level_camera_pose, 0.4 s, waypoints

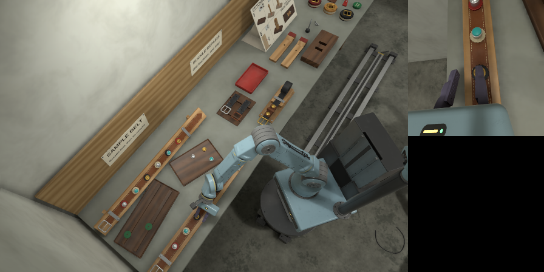R -92 1366 255, -42 63 -65, -85 -1 53, 32. Base. Camera 1419, -4 89 44, 100 5 0
R477842314458563435415499553032 B500500500

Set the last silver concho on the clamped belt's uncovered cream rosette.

R475834326451565442423500564032
